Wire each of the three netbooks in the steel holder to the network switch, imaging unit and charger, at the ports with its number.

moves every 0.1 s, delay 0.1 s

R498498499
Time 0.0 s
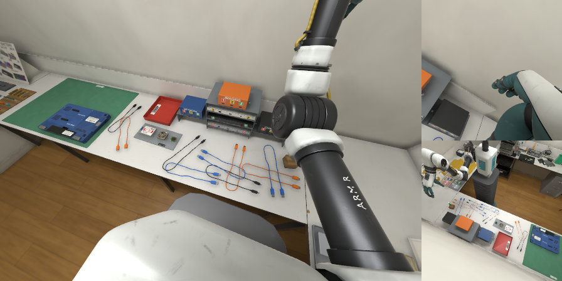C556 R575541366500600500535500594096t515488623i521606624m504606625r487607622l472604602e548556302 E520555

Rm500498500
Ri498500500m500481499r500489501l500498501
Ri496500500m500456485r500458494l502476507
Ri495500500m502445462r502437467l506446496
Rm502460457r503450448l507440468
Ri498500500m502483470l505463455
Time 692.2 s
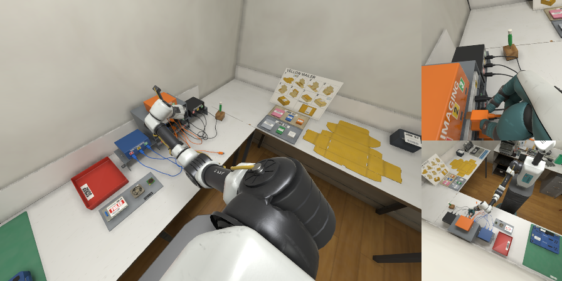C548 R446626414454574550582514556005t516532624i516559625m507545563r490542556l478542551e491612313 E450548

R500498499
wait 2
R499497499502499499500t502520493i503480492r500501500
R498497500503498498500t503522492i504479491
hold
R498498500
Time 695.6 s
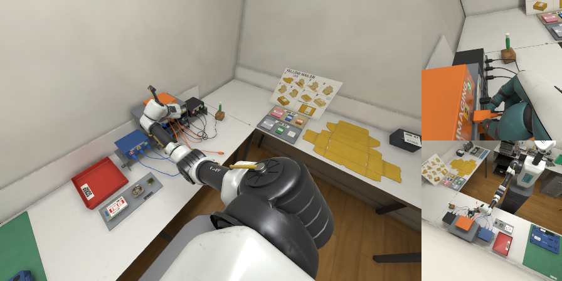C548 R442626417459573555586510551003t512535623i516560625m507545563r490543556l478542551e485607315 E450548

Rt511531485i507467483
R495499503t511532484i507466482
R494499504
R493498504
R493498505
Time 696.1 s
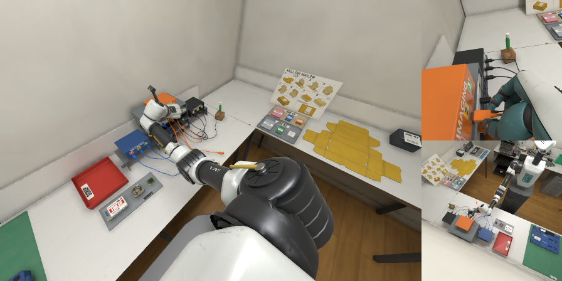C548 R442626418459573555586510551002t512535623i516560626m507545563r490543556l478542551e484606315 E450548

R492499505
R492499505t513532485i507466482
R492499505
Rt507531485i507465481
hold
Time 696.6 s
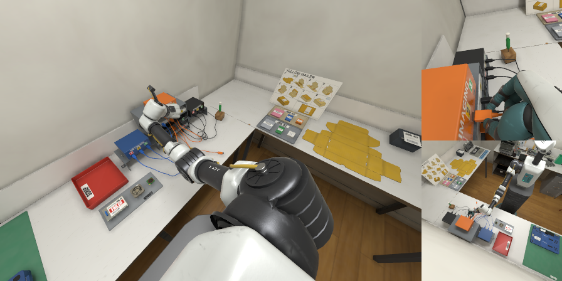C548 R441626418460573555586510550002t511536623i516560626m507545563r490543556l478542551e483605316 E450548

hold
hold
R496499500t512530486
R498499499t512526489i506468484
R500499498t512524491i505470486
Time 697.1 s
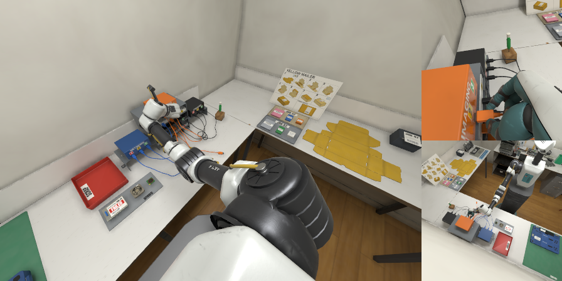C548 R441626418459573555586510550001t508537622i516560626m507545563r490543556l478542551e484605315 E450548

R501498497t511523491i505472487
Rt510522492i504474488
Rt509522492i504475489
Rt509521492i504476489
Ri503476490
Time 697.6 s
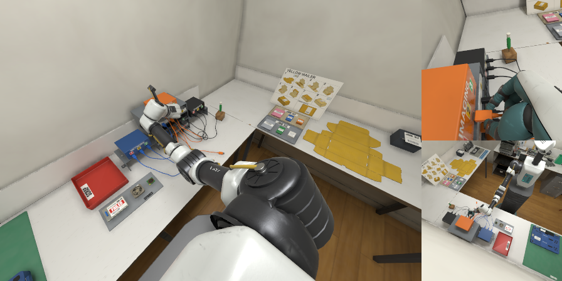C548 R442626417459573555586510551002t510535623i517560626m507545563r490543556l478542551e485607314 E450548

Rt509521492i504477490
hold
hold
hold
hold
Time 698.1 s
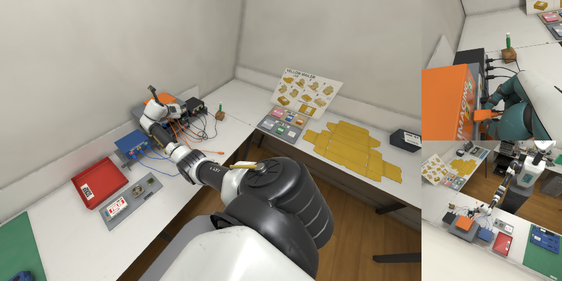C548 R442626417459573555586510551002t512535623i519560626m507545563r490543556l478542551e485607314 E450548

hold
R500498500t508517495i500480492
Rt508512496i499485494
R501498500t508509498i498488496
Rt508507498i499491497
R503497499t507506499i500493498
R504497498t506505499i500495498m500500501
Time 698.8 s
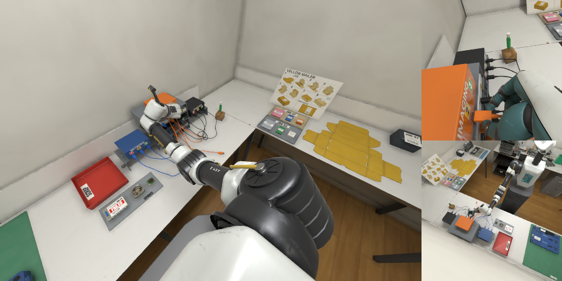C548 R442626417459573555585510551004t512533624i516559626m507545563r490543556l478542551e486607314 E450548

Rt505505499i500496499m500500502r500499501l501499501
Rt504505499i500497499m500499503r500499502l501499502
Rt503505499r500499503l501499502
Rt503504499i500497499m500500503l500499502
Rr500499502l500499502
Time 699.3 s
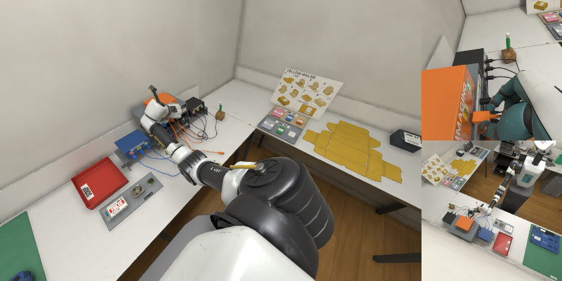C548 R443626417459573555585510551006t513531624i516560625m507544566r490542558l479541553e486608314 E450548

Rm500500502r500499502
Rt502504499l501500501
Ri500498500m499500502r500500501l501500501
Rr500500501
hold
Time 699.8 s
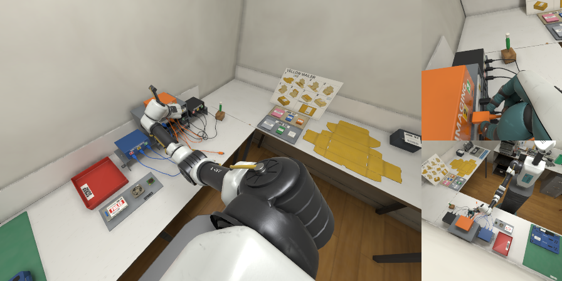C548 R443626417459573555586510551006t513530624i516560626m507544569r490541561l479540555e487608314 E450548

Rl500500501
hold
Rt501504500
hold
hold
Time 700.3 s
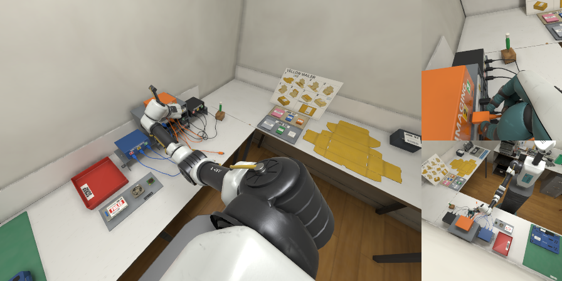C548 R443626417459573555586510551007t513530624i516560626m506544570r490541562l478540556e486608314 E450548

R501498498500502500500
R501498497500503500500
R500498496500504500500
R500498496500503500500
R500498497500502500500
